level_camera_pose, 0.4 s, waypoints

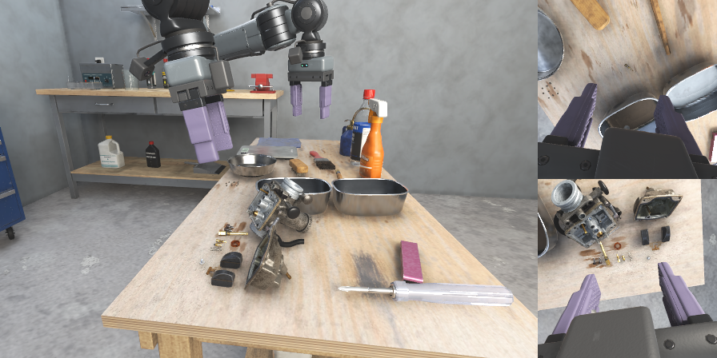R -78 98 434, 21 98 -3, -13 0 -99, 66. L 102 75 739, 7 99 9, 79 0 -62, 66. Base. Camera 276, 0 32 95, 100 -1 0
R480525359521598497487500401066 L526519435507599509579500438066 B500500500

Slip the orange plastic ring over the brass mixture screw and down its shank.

R481545363521598498488500401052 L525526436501600507600500490052
